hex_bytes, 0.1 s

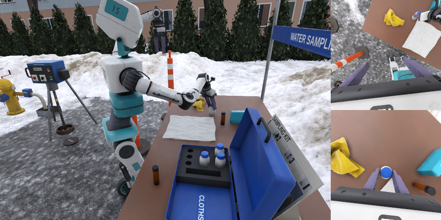R 320 596 1324, 32 93 19, 50 0 -87, 44. L -48 202 1528, 0 100 0, 39 0 -92, 128. Base. Camera 667, -2 42 91, 100 5 0

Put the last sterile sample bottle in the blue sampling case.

80C7FF7E3800800800B0C800800800800800800000800800800
